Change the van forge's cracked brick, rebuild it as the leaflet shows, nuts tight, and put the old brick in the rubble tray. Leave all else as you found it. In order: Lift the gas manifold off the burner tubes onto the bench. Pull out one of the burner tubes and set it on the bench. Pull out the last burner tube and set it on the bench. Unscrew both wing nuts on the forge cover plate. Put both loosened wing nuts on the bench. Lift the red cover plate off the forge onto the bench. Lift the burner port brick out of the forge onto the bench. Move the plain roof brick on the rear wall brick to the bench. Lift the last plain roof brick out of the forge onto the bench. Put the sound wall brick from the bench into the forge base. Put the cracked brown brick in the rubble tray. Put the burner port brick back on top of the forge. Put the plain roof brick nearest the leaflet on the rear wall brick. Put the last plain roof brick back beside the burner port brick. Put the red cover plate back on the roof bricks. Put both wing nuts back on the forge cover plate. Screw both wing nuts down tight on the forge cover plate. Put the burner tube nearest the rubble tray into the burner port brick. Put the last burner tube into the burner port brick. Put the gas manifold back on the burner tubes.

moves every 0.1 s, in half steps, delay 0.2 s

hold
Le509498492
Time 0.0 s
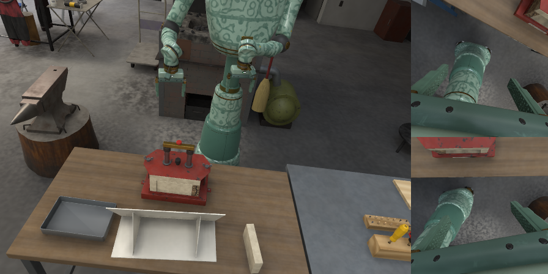C539 R473685542500600500401500485110e465630614 L558680559499600500401500485110e609633609

Le520494479
L502500500e527492472
Le520494479
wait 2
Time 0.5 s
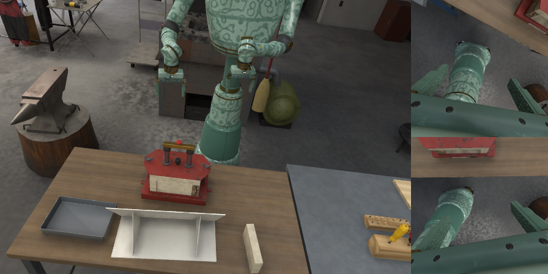C539 R473685542500600500401500485110e465630614 L558680559500600500401500485110e612632605

hold
B502498499
B505492496
B510484493
B515477490
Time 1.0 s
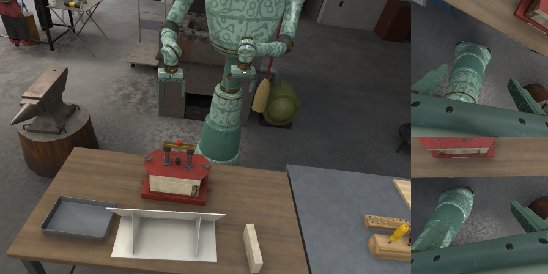C539 R473684542500600500401500485110e465630613 L558680559499600500401499485110e613631604

B519470486
B523464483
B527459481
L500500500 B529455480
B530452478
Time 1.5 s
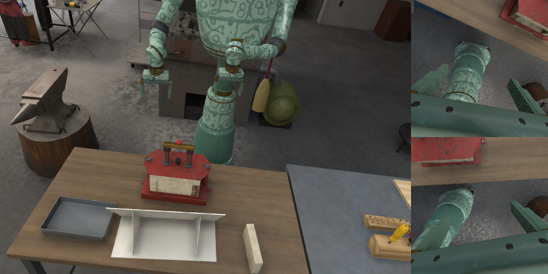C539 R455685534500600500401500490110e452630607 L541680547499600500401499490110e600631591

B531450477
B532450478
B532451478
B530453479
B527457480
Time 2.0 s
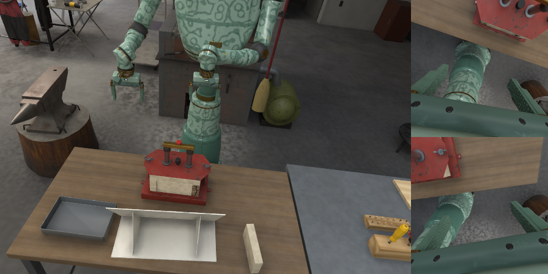C539 R424685523500600500400500498110e428630596 L511680529500600500400500498110e574631569

B524462483
B521467485
B517473488
B513481491
B508488495
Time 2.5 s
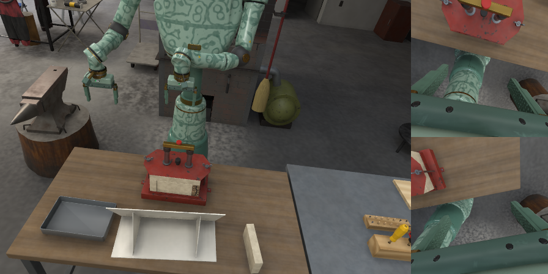C539 R398685517500600500400500504110e407630589 L486680517500600500400500504110e550631552

hold
R506496504
hold
hold
hold
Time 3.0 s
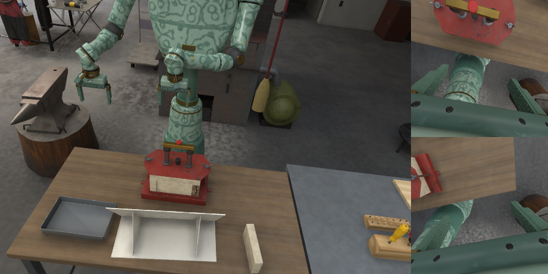C539 R394684515500600500400500506110e401630587 L481680514499600500400499506110e544631547

R503482492500498500460 L513480490500500500460
R510458487500494500460 L532458484500500500460
R520434480500490500460 L550436476500500500463
R524420474500488500474 L561424469e525498487
R524412470500488500500 L563418464e546484456
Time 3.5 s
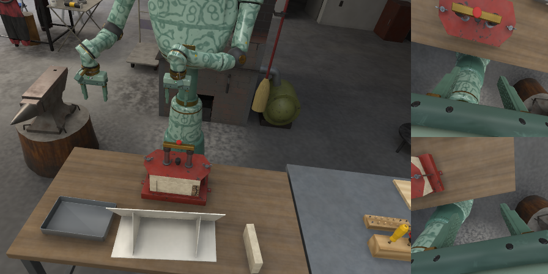C539 R395679514500600500400500503070e400630586 L485674512499600500400499506069e546632548

R521410469500486500500e440464452 L564418461e574458415
R520410467500486500500e400432448 L564418461e595430388
R522412471502486499500e392412443 L567418464e600408386
R523412472501488497500e409408437 L568416466e595394399
R522410475501488497500e430412437 L568414466502498499500e586388418
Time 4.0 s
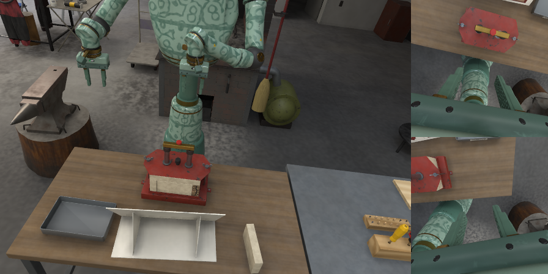C539 R401656505499600499400499491048e388623575 L501653503499600499400499506058e561624533

R524408474501488497500e454422435 L568414466
R523408472501486497500e467422436 L568414466
R523408472501486497500e474422437 L566414466
R523408472502488499500e480420439 L565414465e556410479
R525408472502488499500e487420440 L565414465e556406484
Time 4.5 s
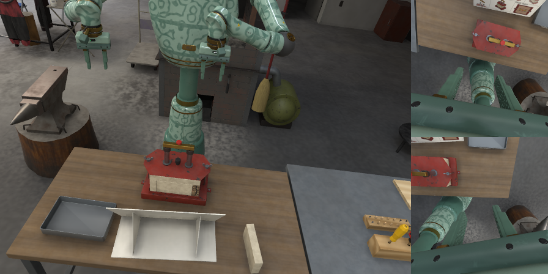C539 R407633498499600500402499479048e372601559 L518631494499600499400499506058e582599515

R524408470499488498500e490414448 L565412465502498499500
R522408471499486498500e496412451 L566414466e547412501
R523408472499486498500e502410455 L566414466e544414507
R523410472500488500500e507410457 L564416467e541418513
R523410472500488500500e512412462 L563414465e532416514
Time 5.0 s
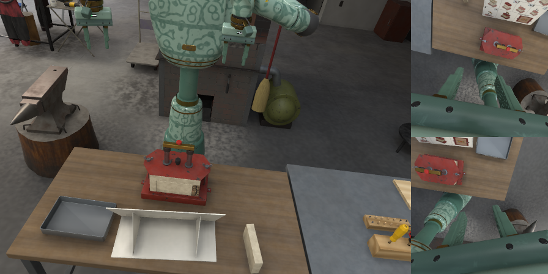C539 R413609490500600500406500467048e368579544 L535608485500600500400500505058e597577513

R521412473499488498500e516418467 L563416465e525418517
R521418473499488498500e519422474 L561420469e524422520
R515436480500490500500e518434481 L549436476
R510456487500494500500 L534454483
R504478494 L516476491e502480504
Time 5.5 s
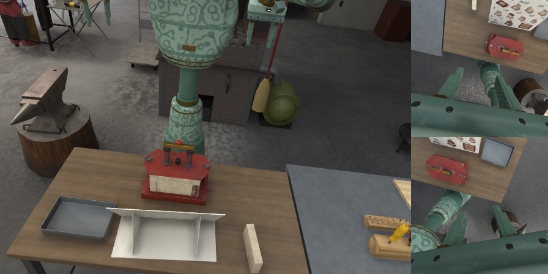C539 R419587483500600500410500457048e372556534 L551587476499600500400499505058e605555517

Le501488502
L498500501
R499500503
R501498502
R503504501 L503504501
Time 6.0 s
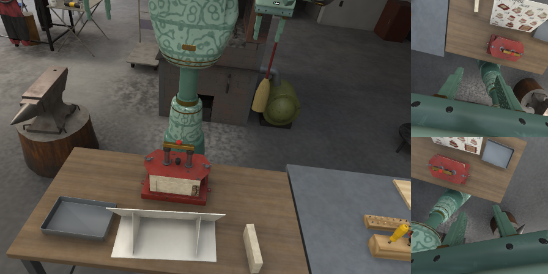C539 R419583482500600500410500455048e374551533 L554583474500600500400500505058e606550518

R501512502e499500503 L501512502e502494505
R500524500500498500500e499504507 L500522500e503498507
R498532501e499514507 L501532502e503510507
R498540501e498526505 L501540502e502524505
R501548502e498532505 L500548500e502530504
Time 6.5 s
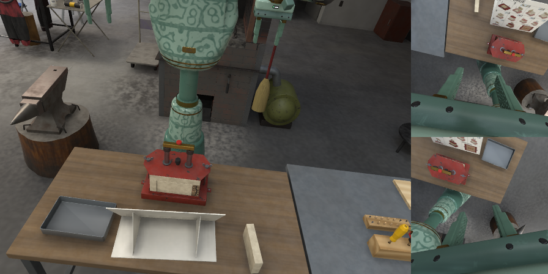C539 R420587482500600500411500455048e373551533 L554587474500600500400500506058e607550519

R503556501e497540503 L500558500e502538504
R500550500e499538503 L501550502e502538504
R500546500e499538503 L501546502e502538504
R501544502e499538503 L501544502e501536502
R501540502e499536503 L500540500e500534500
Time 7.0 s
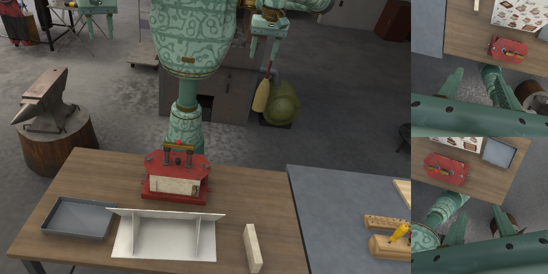C539 R420600482500600500411500455048e373560534 L554600474500600500400500506058e607559520

R498536501e499534503 L500536500e500532500
R500536500e501534502 L501536502e500532500
R500538500e501534502 L501538502e501534502
R501542502e501536502 L501542502e500536500
R501542502e498538501 L500542500e500536500
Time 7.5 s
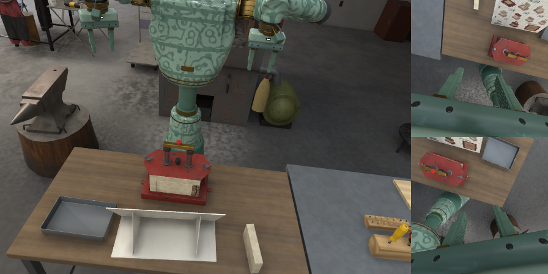C539 R420611482500600500411500455048e373569535 L555610474500600500400500506058e607568521

R501536502e500534500 L500534500e500532500
R500536500e500534500 L500536500e500532500
R498536501e501532502 L501536502e500532500
R498538501e501534502 L501538502499500498500e500534500
R501538502e500538500 L501540502e500536500
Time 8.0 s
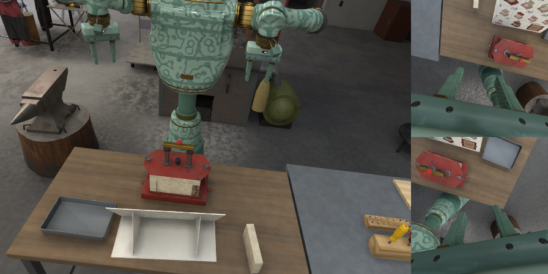C539 R420621482500600500411500455048e373579535 L554621474500600500400500506058e608577521

R501540502e500538500 L498540501e500536500
R500542500e500538500 L500540500e500538500
R500546500e498540501 L500544500e500540500
R501544502e498540501 L501544502e503540501
R499540503e498538501 L501540502e503538501
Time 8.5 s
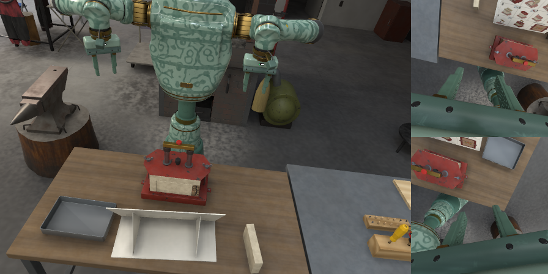C539 R420632482500600500411500455048e373588535 L555632474500600500400500506058e607586521

R499538503e500536500 L501538502e501534502
R501534502e500534500 L500534500e500532500
R500524500e502528499 L498526501e498528501
R500514500 L499514503e498514501
L501506502e501504502
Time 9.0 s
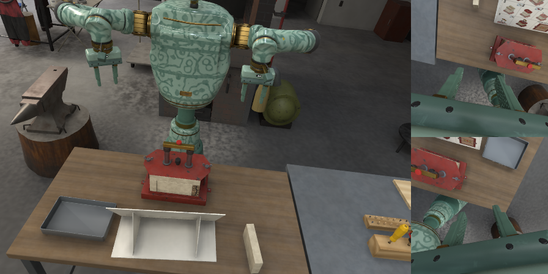C539 R420642482500600500411500455048e372598535 L555642474500600500400500506058e608596521

hold
hold
hold
hold
R500504500 L500502500
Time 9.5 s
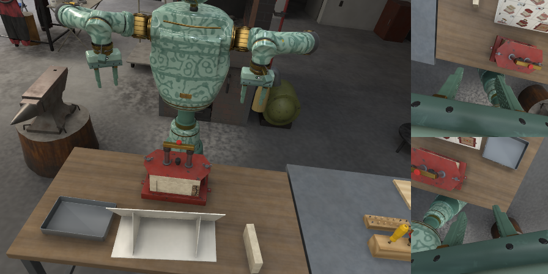C539 R420643482500600500411500455048e372600535 L555643475500600500400500506058e608597521

R501510502e500506500 L501510502e501506502
R501520502e500514500 L501520502e501516502
R500530500e500526500 L500530500e500526500
R499538498e499536498 L499538498e501536497
R498546501e497542499 L500546500e503542497
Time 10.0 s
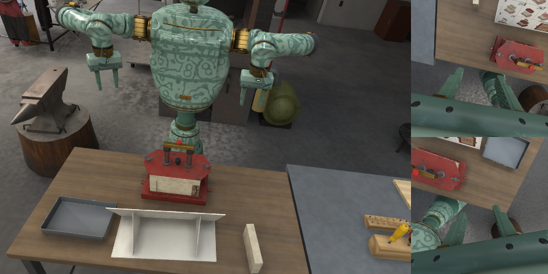C539 R420646482500600500411500455048e372602535 L555646475500600500400500506058e608599521

R500550500e497544497 L500550500e504542498
R500546500e497542497 L501546502e504540498
R501538502e498536496 L501538502e501538497
R501536502e497536499 L500538500e501538497
R500546500e498544496 L500546500e503542497
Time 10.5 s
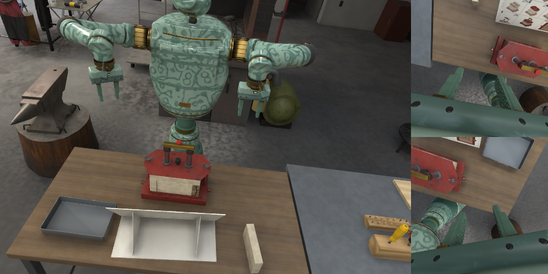C539 R419659481500600500411500455048e372612535 L555658474500600500400500506058e608609521

R500544500e498544496 L500544500e503542497
R500542500e498544496 L500542500e503544497
R500544500e498544495 L501542502e503546497
R498546501e496546495 L501546502e502546495
R498546501e496544495 L500546500e502544495
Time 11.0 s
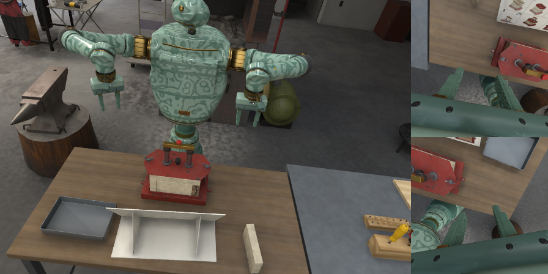C539 R420670481500600500411500455048e371623534 L555670474500600500400500506058e609620520

R501542502e496542495 L500542500e502542495
R501540502e498542495 L498538501e502540495
R501542502e497544493 L498544501e504544494
R500540500e498540495 L501540502e504540494
R500534500e498534495 L500534500e503536497
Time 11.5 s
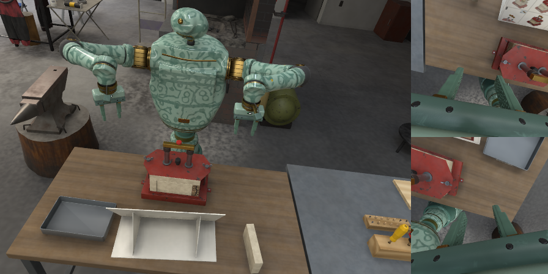C539 R420682481500600500411500455048e370635533 L554681474500600500400500506058e610632519

R499540503e498540495 L501540502e502540495
R499544503e495546493 L501544502e504546494
R500542500e497544493 L500540500e504544494
R500542500e497544493 L500542500e504542494
R501544502e495544493 L501544502e504544494
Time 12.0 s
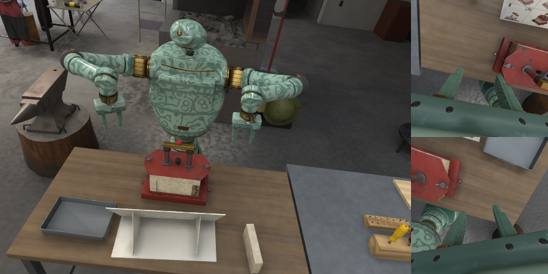C539 R419692481500600500411500455048e369646532 L555692474500600500400500506058e611643518

R501540502e495544493 L501542502e504544494
R501532502e495540493 L501534502e504542494
R499524503e496534495 L499524503e505536496
R499514503e497524497 L499514503
Re499510498
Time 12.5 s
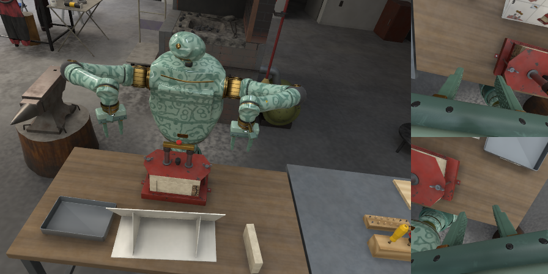C539 R420703481500600500411500455048e367659530 L555703474500600500400500506058e612656516

hold
hold
L501502502
R500502500
E502499
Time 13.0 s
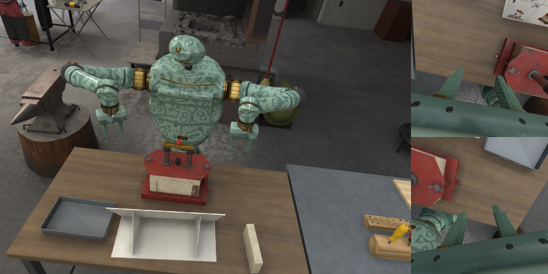C539 R420704482500600500411500455048e367660530 L554704474500600500400500506058e612657516

E518492
E545481
E570471
E578468
E562475
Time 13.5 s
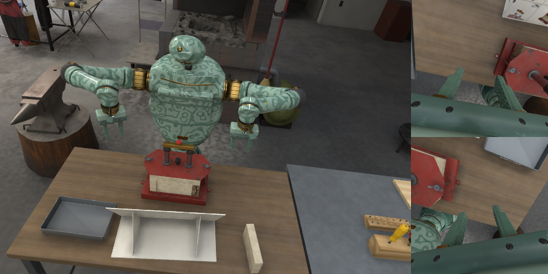C539 R420704482500600500411500455048e367660530 L555704474500600500400500506058e612657516

hold
hold
hold
hold
hold
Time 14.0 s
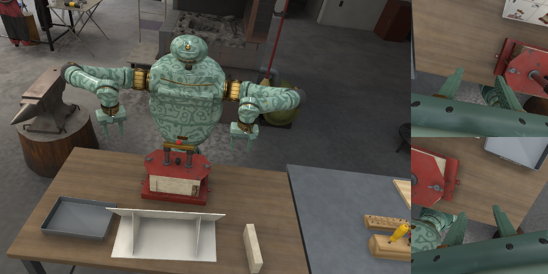C539 R420704482500600500411500455048e367660530 L555704474500600500400500506058e612657516

hold
R502500502
R518496503500492500500
R536490502500482500500
R558486503500472500500
R570484502500468500500
R578484503500464500500
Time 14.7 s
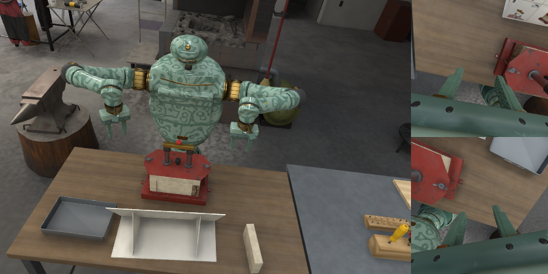C539 R424703482500600500415500447048e369659528 L554704474500600500400500506058e612657516

R578484503500462500500
R576486503500462500500
R576486501500464498500
R578486503500464498500
R578488503500462500500
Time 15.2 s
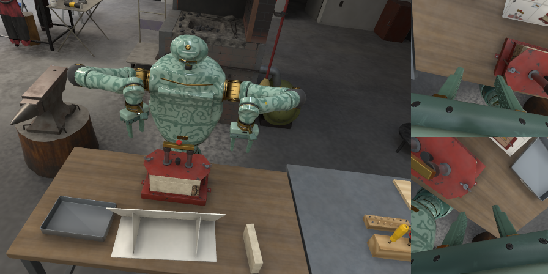C539 R445699482499600500437500422048e380654516 L555704474500600500400500506058e612657516

R576490503498462500500
R576490501498464498500
R576492501500464498500
R576496503500464500500
R572502504500464500500
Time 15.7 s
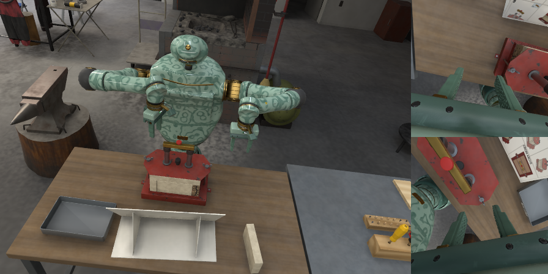C539 R465696482500600500466500406048e396651506 L555704474500600500400500506058e612657516

R566510502500468498500
R546520501500478498500
R526526502498488498500e519528483
R510520501
hold
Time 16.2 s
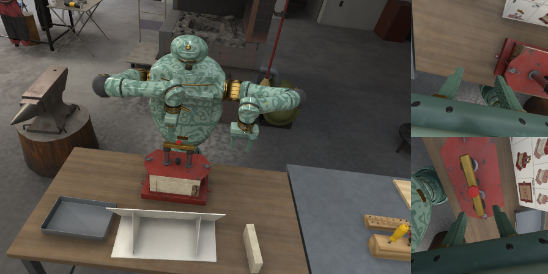C539 R481698483500600500493500400048e411653498 L555704474500600500400500506058e612657516

R498500500500500500500
R498498502
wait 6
R502520506
R504544508500502500500
R502562506
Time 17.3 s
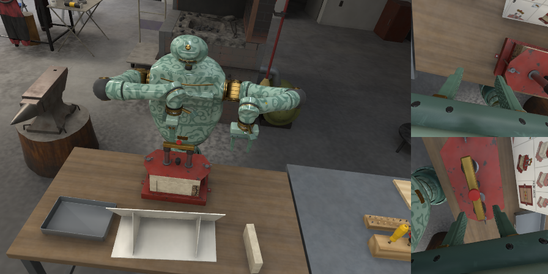C539 R482700483500600500494500400048e412655497 L555704474500600500400500506058e612657516

R500568504
R500560502
R500546502
R500524502
hold
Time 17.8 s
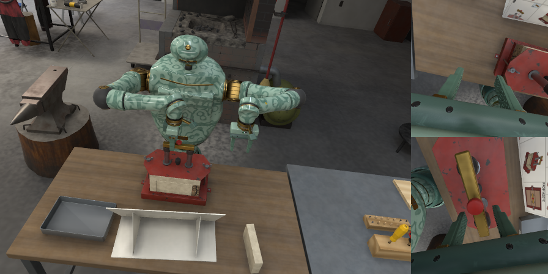C539 R482715484500600500493500400048e411665494 L555704474500600500400500506058e612657516

R500500500
hold
R500498500500500500460
R500498502500500500460
R500498502500500500460
R500500500498500500481
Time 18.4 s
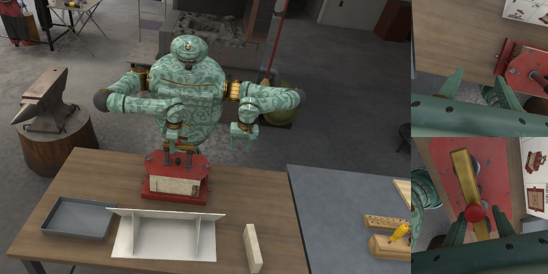C539 R482718484500600500493500400030e411667494 L555704474500600500400500506058e612657516

hold
hold
R500498500 L496498500
R500492502e500502500 L474492506
R500480502500500500500 L448484509
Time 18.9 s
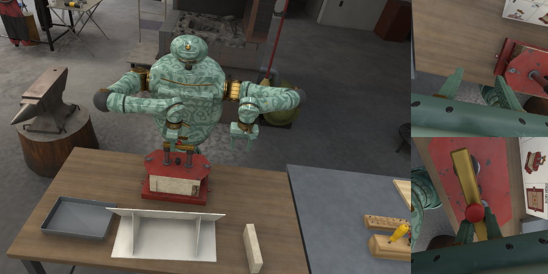C539 R482718484500600500493500400020e411667494 L555704474500600500400500506058e612657516

R498462502 L423478513
R494446502 L403476516
R480440507500498500500 L395476518498500502500
R461444512500496500500 L391478519
R431466520500494500500 L391484519
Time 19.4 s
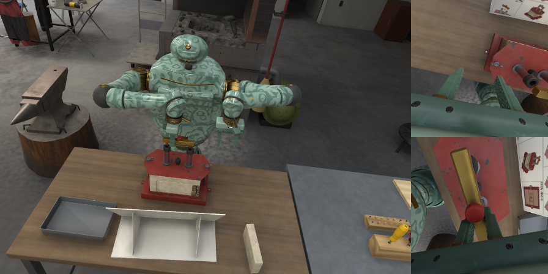C539 R482710484500600500493500400020e411663495 L537699477501600500400501506058e603650509

R407490526500492500500 L391488519
R394512528502492500500e398532542 L393498516
R394526530502492500500e401544548 L403510516
R397538528502492500500e403546558 L433530512
R399544528500492500500 L460546508
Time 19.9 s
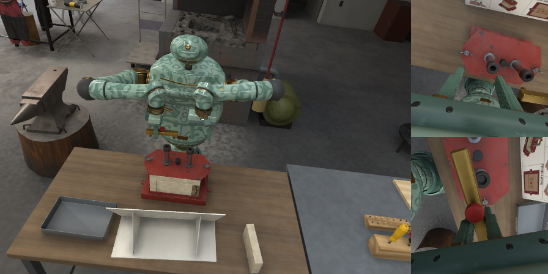C539 R461706490500600499500499400020e393661503 L509697481500600500400500506058e581641499

R402550530500492502500 L484552503
R403554528500492502500 L496546500
R403558526500492500500 L500526500
R407562526500492500500
R409564527500492502500
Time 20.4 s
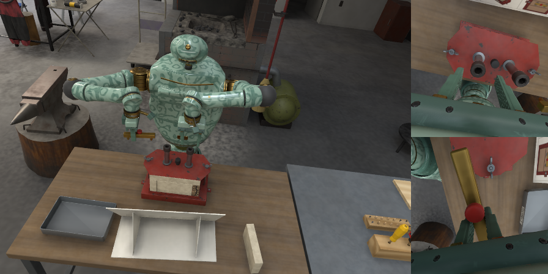C539 R435719497500600499507499400020e370674521 L502708482500600500400500506058e572645494

R413568527500492502500
R415572523500494500500
R419574523500494500500
R421576523500494500500
R427580520500494500500 L502500502
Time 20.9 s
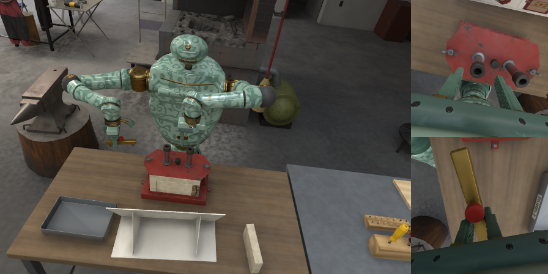C539 R411738503500600500514500401020e357684547 L501708482500600500400500506058e572645493

R433586518500494500500
R439590518498494500500
R449594515
R459598512498498500500
R476586507500498500500
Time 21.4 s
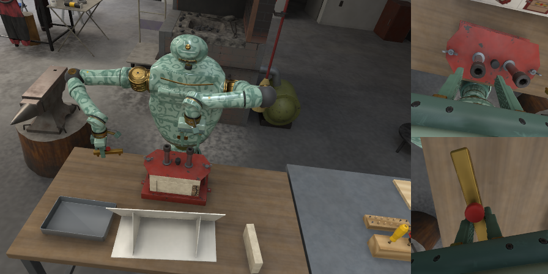C539 R393761508500600500519500402020e354684564 L502708483500600500400500506058e572646493

R490568503
R500546502
R502526502
R502510502
hold
